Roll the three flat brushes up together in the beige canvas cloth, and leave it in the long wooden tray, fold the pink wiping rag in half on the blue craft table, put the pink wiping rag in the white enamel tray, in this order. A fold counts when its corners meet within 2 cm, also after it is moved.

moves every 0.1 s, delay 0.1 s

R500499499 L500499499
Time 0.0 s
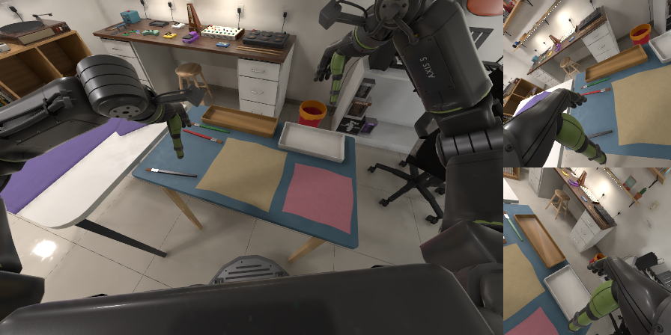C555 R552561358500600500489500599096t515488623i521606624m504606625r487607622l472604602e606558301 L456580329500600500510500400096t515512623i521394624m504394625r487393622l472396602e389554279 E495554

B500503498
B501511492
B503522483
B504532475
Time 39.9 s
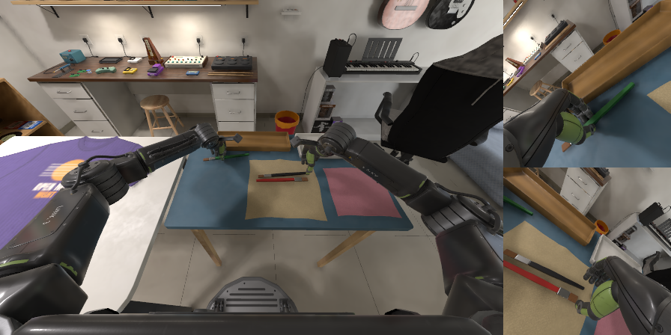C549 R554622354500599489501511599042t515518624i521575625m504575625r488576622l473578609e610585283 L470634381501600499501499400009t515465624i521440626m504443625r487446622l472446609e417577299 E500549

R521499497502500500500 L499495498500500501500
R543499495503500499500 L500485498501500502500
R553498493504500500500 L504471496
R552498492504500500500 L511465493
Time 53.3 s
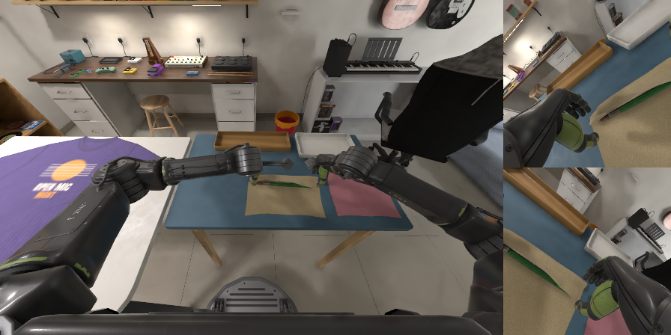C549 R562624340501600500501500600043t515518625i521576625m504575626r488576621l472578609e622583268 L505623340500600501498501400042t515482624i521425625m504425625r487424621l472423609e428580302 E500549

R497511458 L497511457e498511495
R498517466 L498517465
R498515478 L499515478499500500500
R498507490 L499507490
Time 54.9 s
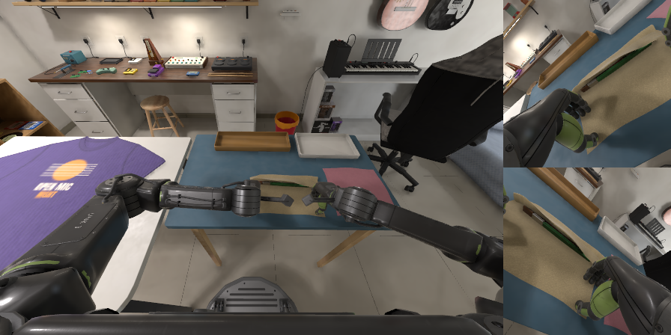C549 R560636322500600500503500600042t515518624i521576625m504575625r488576621l472578609e626585259 L505635323500600501497501400042t514481624i521425625m504425625r487424621l472423609e426588299 E500549

hold
Rm500501500
L499504499t501501500
Rm501502500
R500504499t500505500i500495500m500496500r500495500l500494500 Lt501496500i500505500m500504500r500505500l500504500
hold
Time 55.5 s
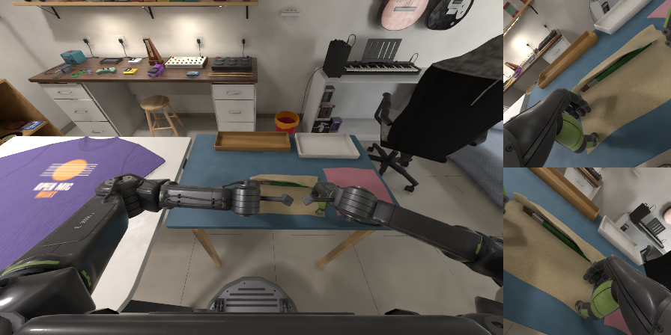C549 R560635322500600500504500600043t515518624i521575625m504575625r488576621l472577609e626585259 L505635323500600501497501400042t514482624i521425625m504425625r487424621l472423609e426588299 E500549

R500503499r500495500l500494500 Lm500504500r500505500l500504500
Rt501505500i500495500m500496500r500495500l500495500 Lt500496500i500505500m500504500r500505500l500505500
Rt501505500m500496500r500495500l500495500 Lt500496500m500504500r500505500l500505500
R500503499499500500500t501505500i500495500m500496500r500495500l500495500 L499503499i500505500m500504500r500505500l500505500
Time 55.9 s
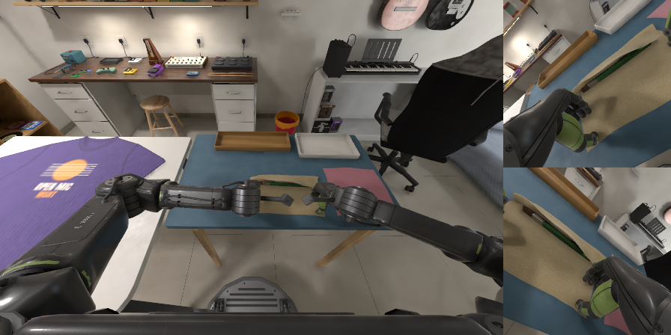C549 R560635322500600500503500600036t514520625i521571625m504571625r488570621l472570609e626585259 L505635323500600501497501400036t515480624i521429625m504429625r487430621l472428609e426588299 E500549

Rt500506500i500495500m500496500r500495500l500495500 Lt500496500i500505500m500504500r500505500l500505500
Rt500506500i500495500m500496500r500495500l500495500 Lt500495500i500505500m500504500r500505500l500506500
Rt500506500i500495500m500496500r500495500l500495500 Li500505500m500504500r500505500l500506500
Rt500506500i500495500m500496500r500495500l500495500 Lt501495500i500505500m500504500r500505500l500506500
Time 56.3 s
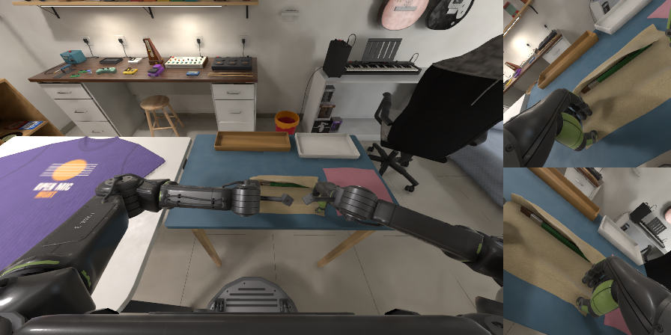C549 R560635322499600499503501600026t515524625i521566625m504565625r488563621l472564609e626585259 L505635323500600501497501400028t514477624i521434626m504435625r487437621l472435609e426588299 E500549

Rt500507500i500495500m500496501r500495500l500495500 L499504499t501495500i500506500m500504500r500505500l500506500
Rt500507500i500494500m500496501r500495500l501495500 Lt500494500i500506500m500504500r500505500l501506500
Rt500507500i500494500m500495500r500495500l501495500 Lt500494500i500502499m500504500r500505500l501506500
Rt500508500i500494500m500494500r500495500l500495500 L499504498t500494500m500504500r500505500l500506500
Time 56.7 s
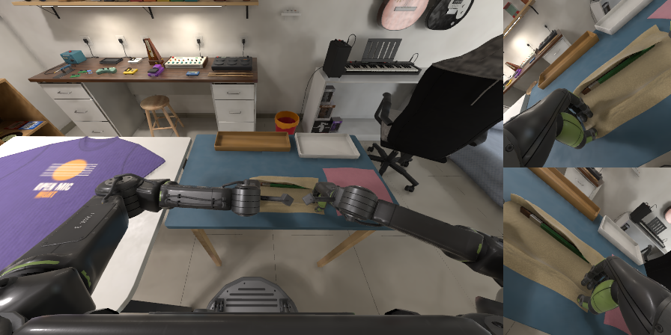C549 R560635321499600499503501600015t515530625i521560626m504560626r488557622l472558609e626585259 L505635324501600501497501400018t515472625i521438626m504440625r487443622l472442610e426588299 E500549

R500503500t500508499i500494499m500494499r500495500l500495500 Lt500494500m500504501r500505500l500506500
Rt500503499i500493500m500494500r500495500l500495500 Lt500494500m500505500r500505500l500505500
R500503500499500500500i500494500m500495500r500495500l500496500 L498503500t500493500i500499501m500505500r500505500
Ri500495499m500495500r500496500 Lt500497499i500499500m500506499r500504500
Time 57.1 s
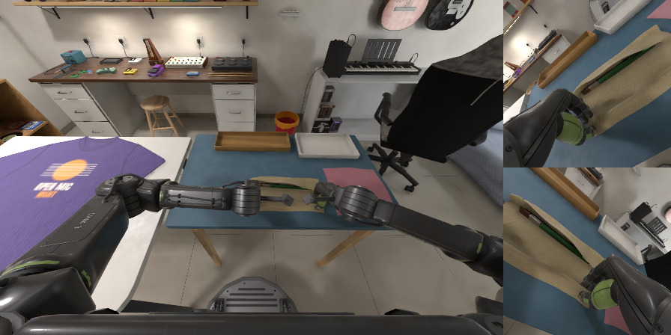C549 R560635322499600499503501600002t515536625i521553626m504553625r488551622l472551609e626585259 L505635323500600500497500400012t515468625i521438625m504444626r487449622l472449610e426588299 E500549

R499503499t500502499i500497499m500499499 Lm500505500
Rt501516495i499493497m500497498 Lm500505500
Rt503529488i499487494m501494496 L499503499t500496499m500500499r500496500l500497500
Rt505537482i498482491m501491495 Lt501483495i500507498m500502498l500495500
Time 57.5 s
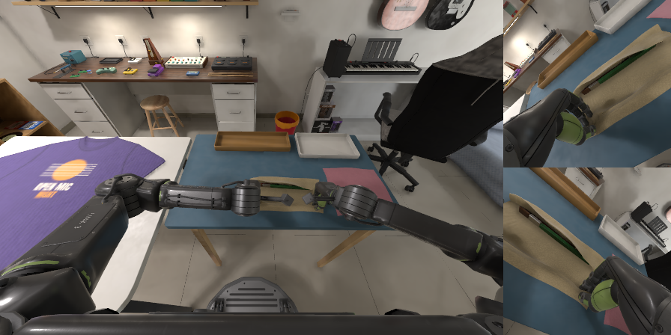C549 R560635321499600498503502600000t515535624i521548625m504550625r488547622l472549609e626585259 L505635323500600500497500400008t515467625i521437625m504451626r487453622l472451610e426588299 E500549

R500503499t505537482 Lt503471489i499514496m500505497
Lt504465483i499517493m501509495
R500503499m501490496 Lt503472485
Li500514495l500501500
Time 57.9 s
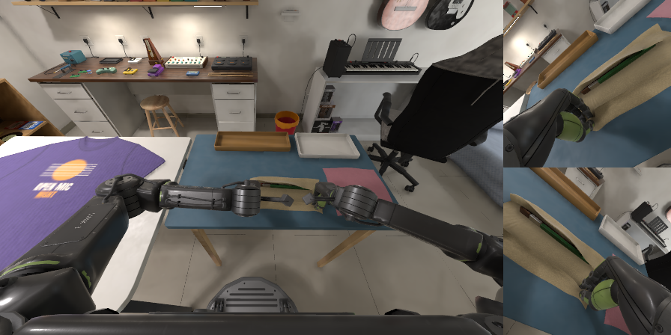C549 R560635321499600498503502600000t515538624i522549625m504550625r488547622l472549609e626585259 L505635323500600500497500400000t517456622i521442624m504450624r487449622l472446610e426588299 E500549

L499502499
Rm500491495 Lm500509496
L499502499499500500500t502474486
Li498514494r500501500
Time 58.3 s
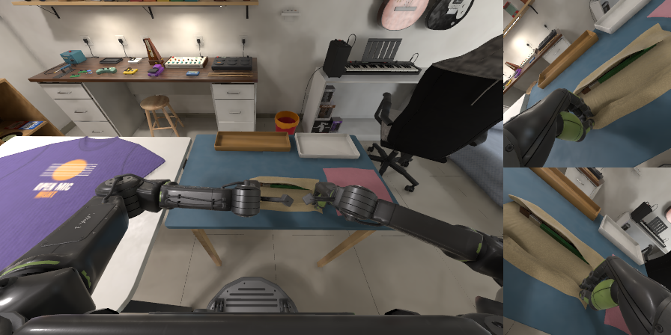C549 R560635321499600499503501600000t515538624i522549625m504549625r488547622l472549609e626585259 L505635323500600501497501400000t518455622i522442624m505450624r487449622l472447610e426588299 E500549

Ri497480490
Rt505535482 L499501499t502474486i498515494m500509496l500501500
R500496500500500499500 L499495500
R500487501 L499486502
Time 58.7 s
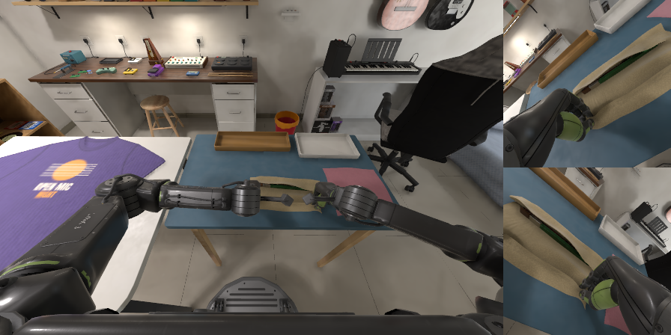C549 R560635321499600499503501600000t515539624i522550625m502548624r488547622l472549609e626585259 L505635323500600500497500400000t517455622i521442624m504451624r487450622l472447610e426588299 E500549

R501478506m502492496 L499478507t503473486i500516494m502509496r500501500
R502476509 L498476509l500501500
R501483506 L498484506t503473485i500517493r500501500
R499493502500500499500 L499494502r500501500
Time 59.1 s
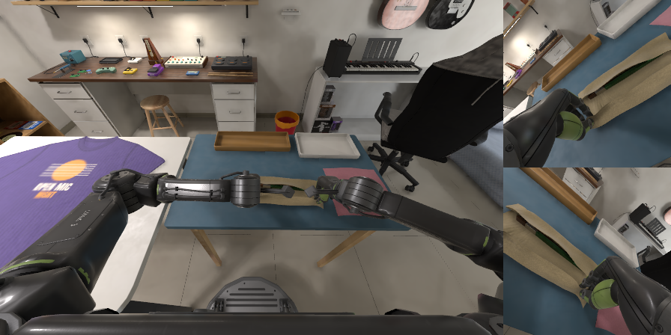C549 R560628323500600499503501600000t515540624i522550626m502548624r488547622l472549609e626582260 L504628325500600500497500400000t517454622i521441625m502452625r487450622l472448610e426585300 E500549

R499498500 Lm503509495
hold
L499499499
hold
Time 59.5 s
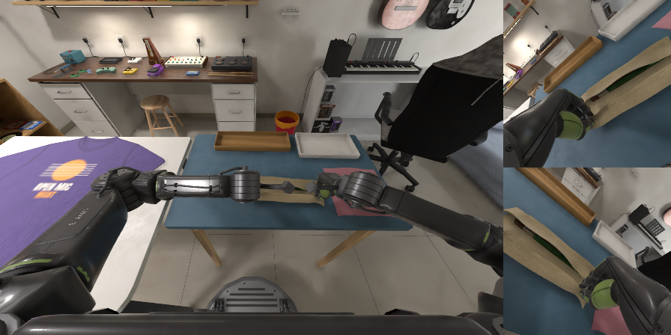C549 R561627324501600498503502600000t515540624i522550626m502548624r488547622l472549609e626582261 L504626326500600499497500400000t518454622i522441625m505452625r487451622l472449610e426584300 E500549

R499497500 L499497501501501500500
R498487510501502500500 L498488513501503500500
R497478521502504501500 L498480526501504500500e496482506
R499483531 L499484535
